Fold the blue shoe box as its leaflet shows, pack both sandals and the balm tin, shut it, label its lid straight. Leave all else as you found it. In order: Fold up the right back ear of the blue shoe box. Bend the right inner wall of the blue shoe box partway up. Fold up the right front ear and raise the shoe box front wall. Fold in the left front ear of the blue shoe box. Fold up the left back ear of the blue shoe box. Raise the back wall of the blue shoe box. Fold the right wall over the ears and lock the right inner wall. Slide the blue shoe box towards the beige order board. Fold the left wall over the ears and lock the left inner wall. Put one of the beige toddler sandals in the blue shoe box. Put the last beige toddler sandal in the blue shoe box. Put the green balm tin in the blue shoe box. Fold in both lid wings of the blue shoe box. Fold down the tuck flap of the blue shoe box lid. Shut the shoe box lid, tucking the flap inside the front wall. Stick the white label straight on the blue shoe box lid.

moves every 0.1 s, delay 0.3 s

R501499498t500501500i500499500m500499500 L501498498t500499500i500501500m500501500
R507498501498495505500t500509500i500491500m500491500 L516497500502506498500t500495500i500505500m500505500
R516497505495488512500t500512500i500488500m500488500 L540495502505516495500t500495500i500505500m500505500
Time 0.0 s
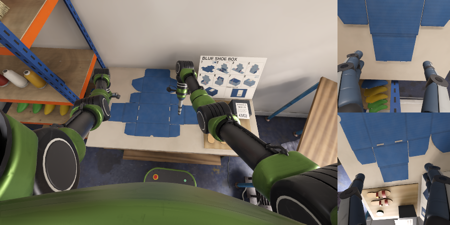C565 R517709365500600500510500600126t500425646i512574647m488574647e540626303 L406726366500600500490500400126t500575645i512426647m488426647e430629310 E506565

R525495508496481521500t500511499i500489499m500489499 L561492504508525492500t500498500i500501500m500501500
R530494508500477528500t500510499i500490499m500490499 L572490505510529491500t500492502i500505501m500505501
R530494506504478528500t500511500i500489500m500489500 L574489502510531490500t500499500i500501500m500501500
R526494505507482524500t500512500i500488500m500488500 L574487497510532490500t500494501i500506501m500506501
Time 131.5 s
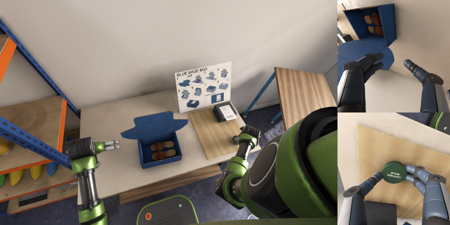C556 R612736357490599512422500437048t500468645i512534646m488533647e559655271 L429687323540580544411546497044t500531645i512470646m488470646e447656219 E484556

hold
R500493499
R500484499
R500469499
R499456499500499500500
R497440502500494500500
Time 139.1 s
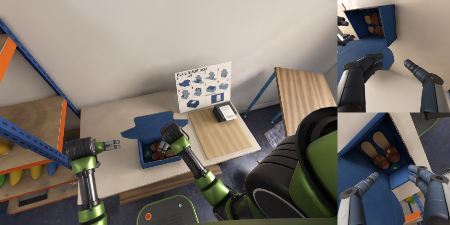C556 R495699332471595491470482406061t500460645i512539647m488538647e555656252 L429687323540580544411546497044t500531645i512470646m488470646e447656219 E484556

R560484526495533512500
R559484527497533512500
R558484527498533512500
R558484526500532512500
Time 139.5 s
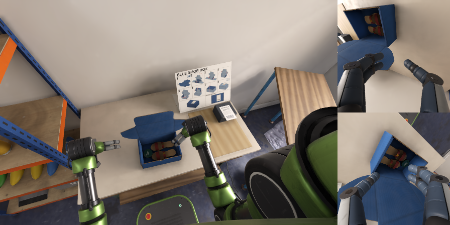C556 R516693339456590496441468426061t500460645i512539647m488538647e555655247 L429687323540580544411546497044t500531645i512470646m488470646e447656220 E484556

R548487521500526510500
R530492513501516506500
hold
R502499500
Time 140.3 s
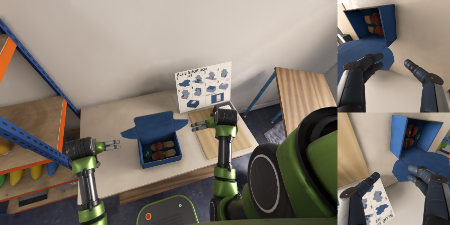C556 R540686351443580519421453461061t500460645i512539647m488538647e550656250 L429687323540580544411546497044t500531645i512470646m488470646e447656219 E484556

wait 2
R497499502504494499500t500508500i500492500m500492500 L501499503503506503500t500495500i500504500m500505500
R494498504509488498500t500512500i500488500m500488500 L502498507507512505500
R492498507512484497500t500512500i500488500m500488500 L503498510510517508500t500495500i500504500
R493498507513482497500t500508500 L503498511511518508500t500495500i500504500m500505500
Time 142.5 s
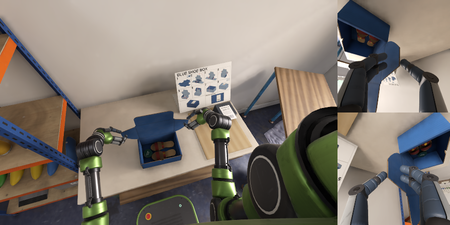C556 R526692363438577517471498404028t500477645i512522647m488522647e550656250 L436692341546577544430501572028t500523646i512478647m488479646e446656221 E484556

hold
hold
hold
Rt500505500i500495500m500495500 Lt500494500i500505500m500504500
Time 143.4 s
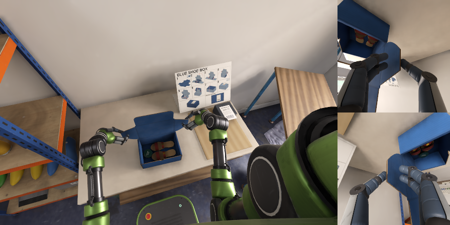C556 R524693363438577518471499404021t500480645i512519647m488518647e550656250 L437693342546577544430501571021t500519646i512481647m488481646e446656221 E484556

Rt500505500i500494500m500495500 Lt500494500i500505500m500504501
Rt500505500i500494500m500499500 Lt500496500i500505500m500504501
Rt500499500i500494500 Lt500500499i500506500m500499500
Rt500505498i500496498m500495498 Li500506500m500499499
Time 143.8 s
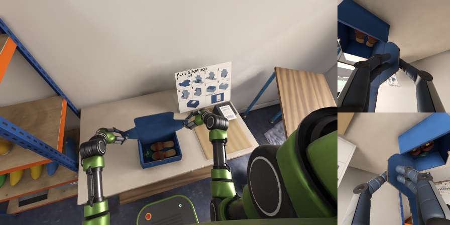C556 R524693363438577518471499404010t500486646i512512647m488513647e550656250 L437693342546577544430501571010t500513646i512486647m488485646e446656221 E484556

Rt500514493i500491495m500487495 Lt500497499i500501500m500503499
Rt500523488i500486492m500481492 Lt500487496i500506497m500511497
Rt500523487i500486492m500478490 Lt500480490i500512493m500517493
Rt500521488i500486492 Lt500478488i500514492m500520491
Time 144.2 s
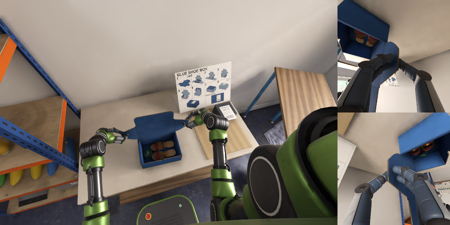C556 R524693363438577518471499404005t500487646i512506647m488513647e550656250 L437693342546577544430501572006t500512646i512492647m488486647e446656221 E484556

Ri500485492 Lt500478487i500515492m500521490
Lt500478487i500516491m500522490
hold
Li500516492
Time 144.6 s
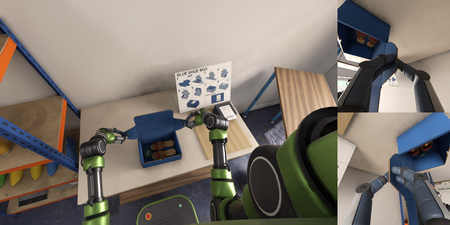C556 R524693363438577518471499404000t500491644i512504645m488510646e550656250 L437693342546577544430501572000t500507645i512495646m488487647e446656221 E484556

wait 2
R501499491500507500500 L503499491500493500500
R501499481500513500500 L507499482500487500500
R498499471500519500500 L513499474500481500500
R494498466500522500500 L519498471500478501500
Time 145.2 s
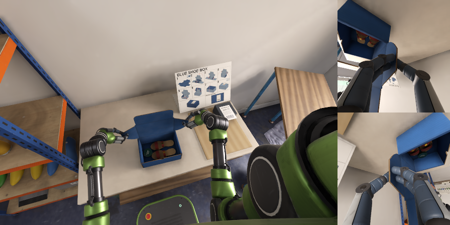C556 R524693363438577518471499404000t500491644i512503645m488510646e550656250 L438693342546577544430501572000t500507644i512495645m488488646e446656221 E484556

R487498464500524500500 L526498473500476501500
R481499466500525500500 L531499478500474501500
R475499470501526500500 L535499485500474500500i500517491m500518491
R471499475501526500500t500519490i500482491m500486493 L537499491501474500500
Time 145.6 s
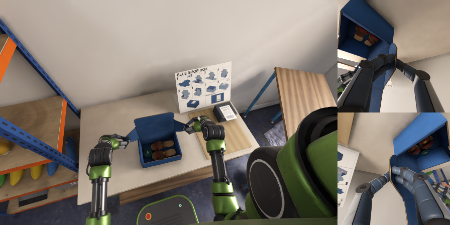C556 R524693354444577530451498413000t500491644i512504645m488509646e551654238 L442693334536578552417501555000t500507644i512494645m488490646e447655211 E484556

R468498482501525500500i500480489 L538498498501474500500t500479488i500520489m500515492
R468499486502523500500 L536500501502476501500
R478505486505516501500i500477487m500490494 L528507495510483502500i500523488m500513493
R489513482508508502500 L518515487519492504500
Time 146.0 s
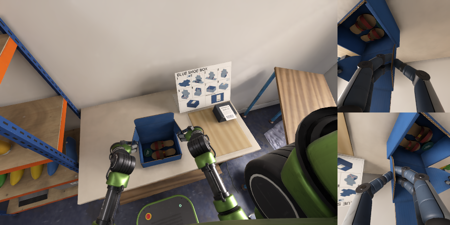C556 R516693345456578545427499431000t500492643i512507646m488505645e562650229 L453693329518578560404501527000t500506644i512491646m488493645e441654206 E484556

R499521478509502503500i500475486m500492495 L510523479526498506500t500480489i500526487m500511495
R501523476511499503500 L508527476530501507500
R502526478511498502500 L506530477531502508500
R503528482511497502500i500474485m500493497 L505533480531503509500
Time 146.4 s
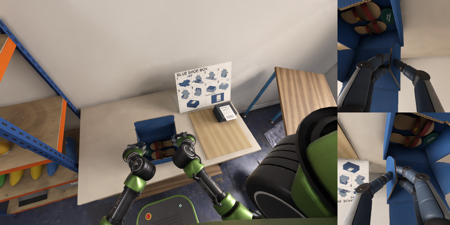C556 R510696339464574557416501446000t500492643i512509647m488503644e571650233 L460696327502569572400496507000t500506644i512489647m488495645e437654210 E484556

R505529487510496502500 L501533484529505509500
R507527491509495501500t500518491i500473483 L499531487526506509500
R505519494 L499522492518505507500
L500512496
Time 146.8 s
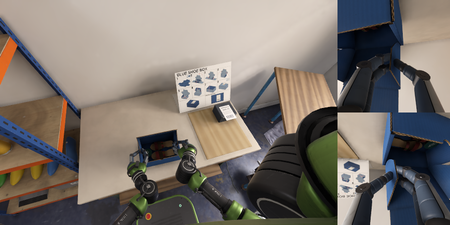C556 R512704334462564566416505446000t500492643i512509647m488504644e580647232 L462704321497539592401484504000t500506644i512489647m488495645e429653208 E484556

Li500526486m500510495
Rt500517492i500472483
hold
Rt500513494i500478488m500494497
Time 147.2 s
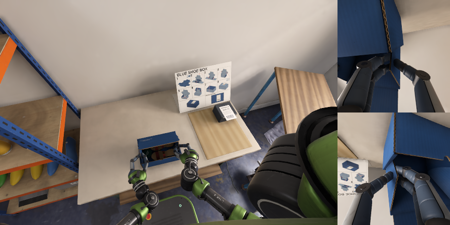C556 R514710332459559569418508444000t500492643i512509647m488504644e582646231 L461710318500520598403477505000t500506644i512489647m488495645e431654211 E484556

Rt500504498i500492496m500498499
Rt500499500i500501500m500501500
Rt500498500i500502500m500502500
Rt500497500i500503500m500503500
Rt500497500i500504499m500504500 Li500527485m500510495
Rt500486501i500513499m500515501
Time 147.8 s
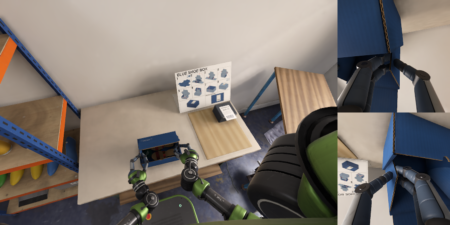C556 R514710332459559569418508443001t500490643i512511648m488505644e583646231 L461710318500520598403477505000t500506644i512489647m488495645e431654211 E484556

Rt500475501i500519499m500522502
Rt500475501m500520502
Rt500490501i500509500
Rt500501501
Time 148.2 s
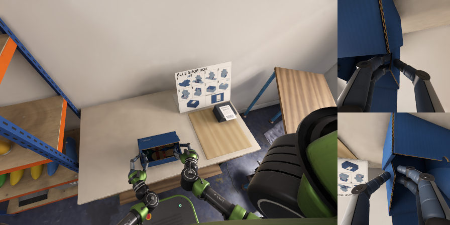C556 R514710332459560569418508443018t500481644i512519647m488514645e582646231 L461711318500520598403477505000t500506644i512490647m488495645e431654211 E484556

hold
hold
R501499499m500501500
R502498497
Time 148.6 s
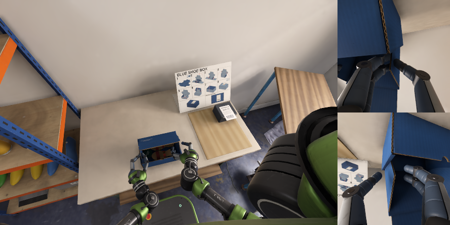C556 R514710332459560569418508443047t500466645i512531647m488530647e582646231 L461711318500520598403477505000t500506644i512490647m488495645e431654211 E484556

R504494493
R507490488
R510484482
R513479480499499499500 Lt500481490i500528484m500509495
R512472492493496491500
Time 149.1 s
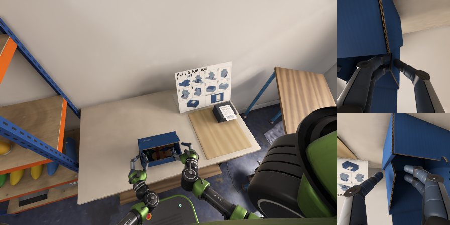C556 R514709331459560569418508443045t500468646i512531647m488531647e583645230 L462711318500520598403477505000t500506644i512490647m488495645e431654211 E484556

R510466508487493482500
R508461521482491475500
R507459525480490473500
R508460525479489472500
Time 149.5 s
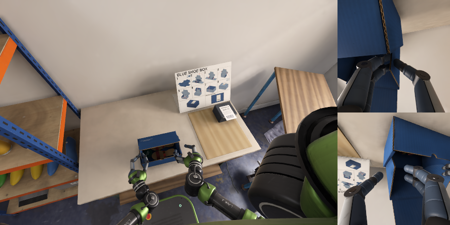C556 R518703325459562567419509442045t500468646i512531647m488531647e590641227 L461711318500520598403477505000t500506644i512490647m488495645e431654212 E484556

R508461525479489472500
R508461525479489472500
R507461525479489472500
R503462524479487472500
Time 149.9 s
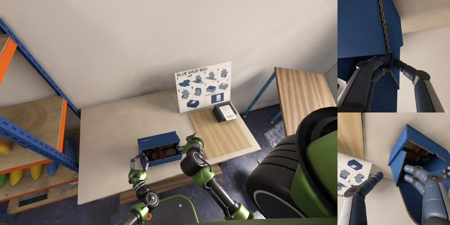C556 R521690333475585547430518431045t500468646i512531647m488531647e576647227 L462711319500520598403477505000t500506644i512490647m488494645e431654212 E484556

R495465521479484474500
R476473512482478482500 Li500529483
R457483502486473491500
R441492493489468500500
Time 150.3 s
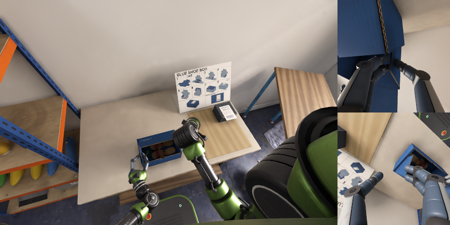C556 R524678340501597523447520418046t500468646i512531647m488531647e559655245 L461711319500520598403477505000t500506644i512489647m488495645e431654212 E484556

R433498488491467506500
R429500486492466509500
R432503485492468510500
R454509481494477507500
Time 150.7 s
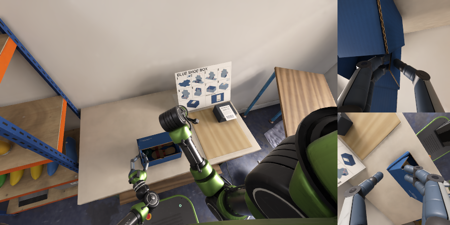C556 R512671342512599507476510403046t500468646i512531647m488531647e549656260 L462711318500520598403477505000t500506644i512489647m488495645e431654211 E484556

R479516476
R498520474499496502500 Li500529482m500508496
R505519475
R506520480
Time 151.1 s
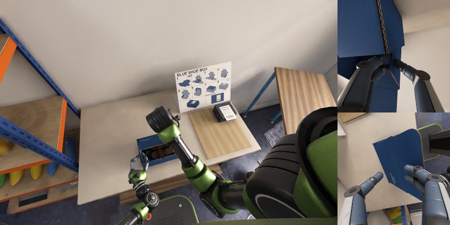C556 R490671337502600500512500401046t500468646i512531647m488531647e545656265 L462711318500520598403477505000t500506644i512489647m488494645e431654211 E484556

R505522483
R503525487502500501500
R502525490505500501500i500503501 Lt500482491i500530481
R502521493512500502500i500504501
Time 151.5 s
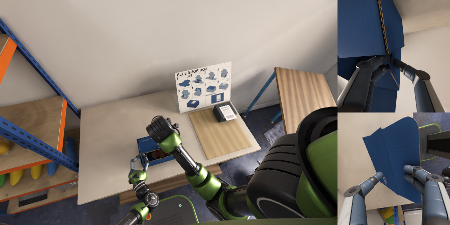C556 R489677330500600500516500401045t500468646i512529646m488531647e551656259 L462711318500520598403477505000t500506644i512489647m488494645e431654211 E484556

R502515495519500503500
R502511495524501504500i500505501m500502501
R501509495525500504500
R501507496519500503500
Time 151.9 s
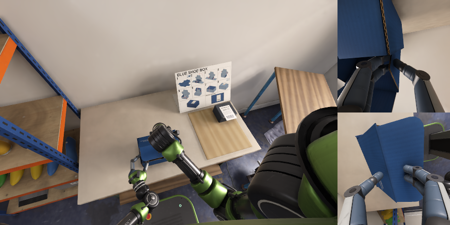C556 R490685326499600504516504401044t500468646i512529646m488530646e557656253 L462711318500520598403477505000t500506644i512489647m488494645e431654211 E484556

Rm500505502
R500503500m500506502
Rm500507502
Ri500498500m500508502
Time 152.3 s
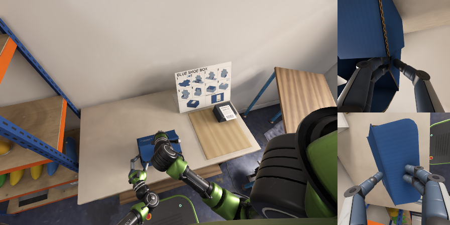C556 R490687326495595530515530406045t500468646i512532647m488527646e568654248 L461711319500520598403477505000t500506644i512489647m488494645e431654212 E484556

Rm500508502
Rm500509502 Lt500487494i500523488m500506497
Lt500495498i500509496m500502499
Rm500509501 Lt500501500i500499500m500499500
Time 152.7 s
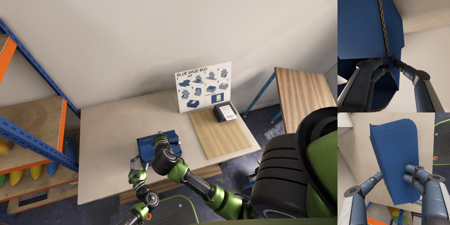C556 R490688325494594533515533407045t500468646i512533647m488528646e570653247 L462711318500520598403477505000t500506644i512489647m488494645e431654212 E484556

Lt500502500i500498500m500498500
Lt500503500i500498500m500497500
Lt500504500i500497500m500496500
Rm500502501 Lt500514500i500489499m500487500
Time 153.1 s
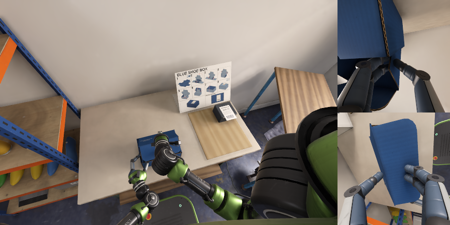C556 R490688326494594533515533407046t500468646i512532647m488531647e570653247 L461711318500520598403476505000t500507644i512488647m488493646e431654212 E484556

Rm500499500 Lt500523501i500482499m500480501
Rm500498500 Lt500518501i500486500m500482501
Rm500496500
Rm500495500 Li500497500
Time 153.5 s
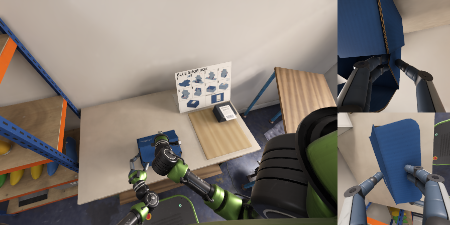C556 R490688326494594533515533407049t500468646i512532647m488537647e570653247 L462711319500520598403476505007t500511644i512485647m488489646e431654212 E484556

Rm500494500
Rm500494500 Lt500501500
Rm500495499 L500500498m500499500
Rm500495499 L500499496
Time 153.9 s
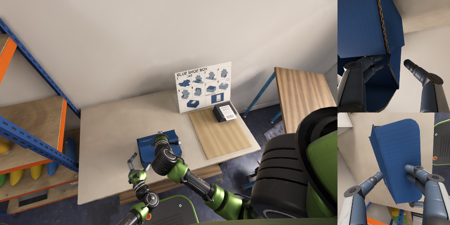C556 R490688325494594533515533407048t500468646i512532647m488536647e570653247 L462711319500520598403476505044t500531645i512470647m488470646e431654212 E484556

L500498490
L499496484499500499500
Rm500497500 L494493478494501495500
L488490476487501490500
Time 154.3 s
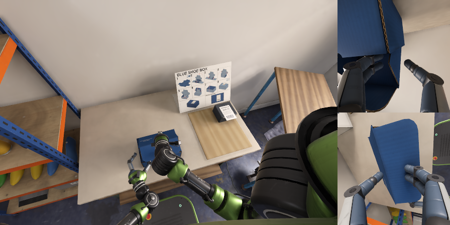C556 R491688326494594533515533407046t500468646i512532647m488532647e570653247 L461711318500520598403476505045t500532645i512469647m488470646e431654211 E484556

L482489485478502485500
Rm500499500 L478490498473502481500
L476490508470502479500
Ri500499499 L476490512470502478500
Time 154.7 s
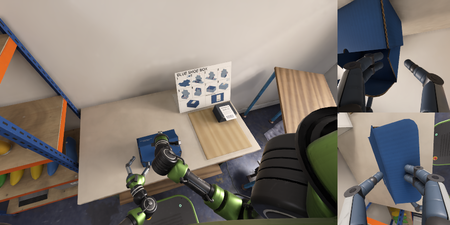C556 R490688326494594533515533407045t500468646i512532647m488530646e570653247 L460709312502526597402481507046t500532645i512469647m488469646e424651206 E484556

Rm500501500 L476489514470503477500
L475489515470503477500
L475490516470503477500
Ri500501501m500502501 L476491516469503477500
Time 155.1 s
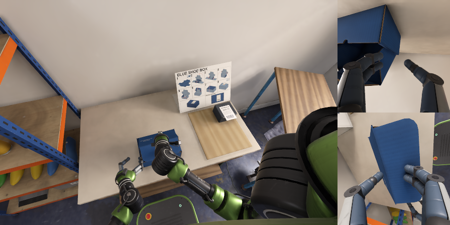C556 R491688326494594533515533407045t500468646i512531647m488529646e570653248 L452707312513555583401508510046t500532645i512469647m488469646e428647191 E484556

Rm500502501 L478493520470503476500
Rm500502501 L480495526471502475500
Rm500502501 L483497537472500473500
L486498546473497472500
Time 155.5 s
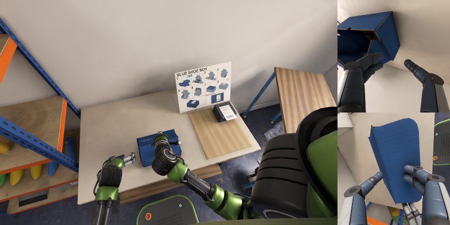C556 R490688326494594533515533407045t500468646i512531646m488529646e570653248 L443704317533574559407537504046t500532645i512469647m488469646e446651197 E484556

L488499553475495471500
L492501555476494472500
Rm500501500 L503509556479494475500
L517518554482495480500
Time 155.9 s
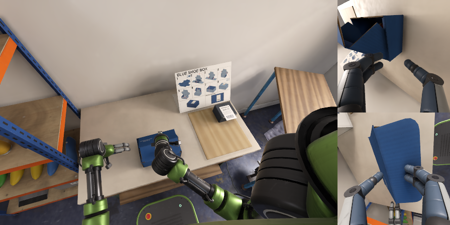C556 R490688326494594533515533407046t500468646i512531647m488531647e570653247 L438703327557574535424564488046t500532645i512469647m488469646e445656227 E484556

L533529545489497488500
L542533535
Rm500499501 L534526520498499499500
L519514508
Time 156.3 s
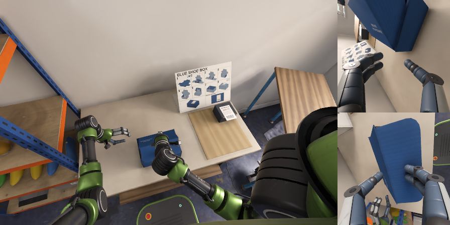C556 R491688325494594533515533407046t500468646i512531647m488532647e570653247 L438706346577560522448578466046t500532645i512469647m488469646e434650258 E484556

hold
Rm500499500
Rm500499500
L502502499
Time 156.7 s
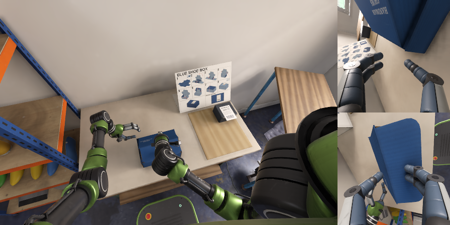C556 R491688325494594533515533407046t500468646i512531647m488532647e570653247 L449714355580557520453579461046t500532645i512469647m488469646e433644270 E484556

Rm500499500 L510508498501498500500
R498501499500500500500 L518514496500496500500
R483504495497498499500 L520514494500496500500
R469507491495496499500 L516510494
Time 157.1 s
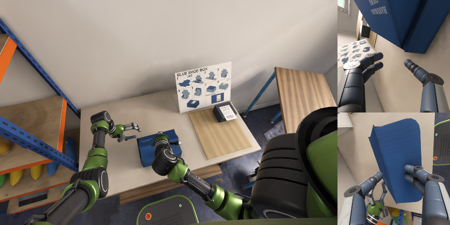C556 R491688325494594533515533407046t500468646i512531647m488532647e570653247 L449715355579558520453579461046t500532645i512469647m488469646e434644271 E484556

R469509491504496501500m500499500 L509505495
R482510493517498503500
R494511495528499505500
R500511496530499506500
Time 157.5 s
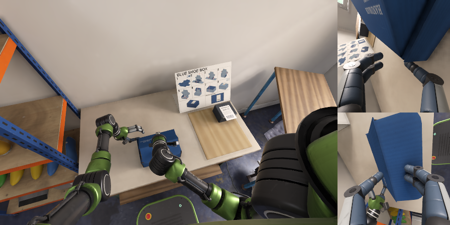C556 R486689324494595530517531406046t500468646i512531647m488530647e567654249 L455719354578558523454579459046t500532645i512469647m488469646e436646268 E484556

R499512502519499504500m500499500
R498515508504499501500 L501500498
R496516515490500498500
R496517516484500497500 Lt500501500
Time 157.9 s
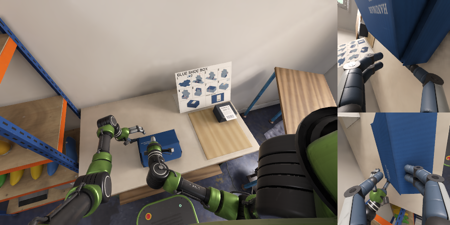C556 R482692323490585551517552416046t500468646i512531647m488531646e572653251 L456719354578558523454579459045t500532645i512469647m488469646e437646267 E484556

R498517508492500499500
R500518497505500502500m500501500
R502519491515500504500i500494499
R502520489519500504500i500492499 Lt500501501
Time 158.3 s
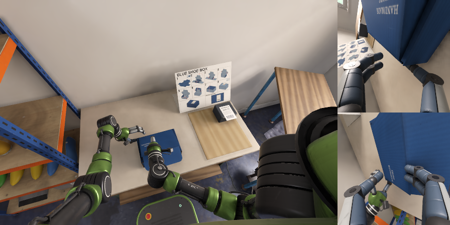C556 R481697326490587548518549415046t500468646i512533647m488530646e569654251 L456720354578558523454579459046t500532645i512469647m488469646e437646267 E484556

R502519490518500504500i500491499
R500518490515500504500i500491499
R499512489506500502500i500491500
R498506487495502500500i500491500
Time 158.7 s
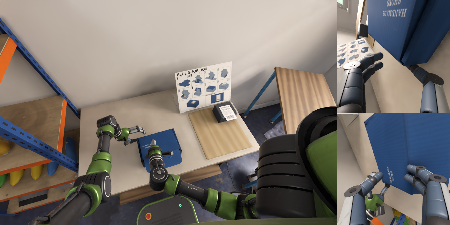C556 R481703324489583555517556419048t500468646i512536647m488531646e571653251 L455719354578558523454579460046t500532645i512469647m488469646e436646267 E484556

R498503488482505498500
R499502489472507496500i500497500
R499504491469508496500i500503500
R499507492470508497500i500505500 Lt500500499
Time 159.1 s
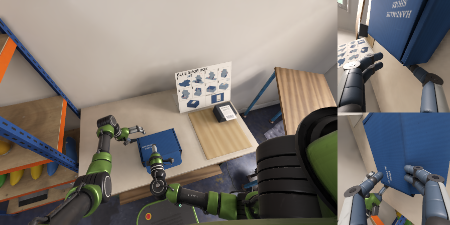C556 R481708321487577563515564425044t500468646i512529646m488530646e572653253 L456720353578558523454579459046t500532646i512469647m488469646e437646267 E484556

R498512494476508498500
R499514496481508499500
R499515497488506499500
R500514498493503500500
